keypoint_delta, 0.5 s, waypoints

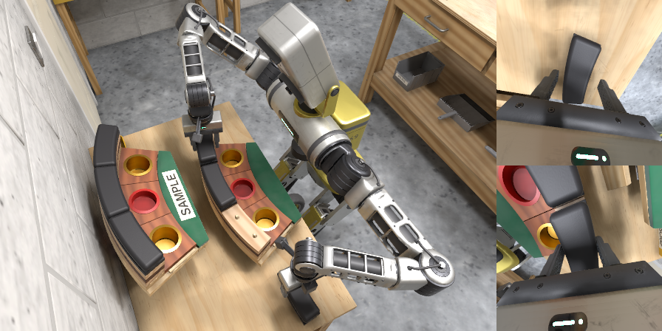R -135 892 719, 0 100 0, -98 0 -18, 58. L 131 994 315, 0 100 0, 91 0 42, 74. Base. Camera 1052, 0 81 58, 100 0 0

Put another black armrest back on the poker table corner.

R501505496491499498510499502 L500511499500500499499500500 B500500500
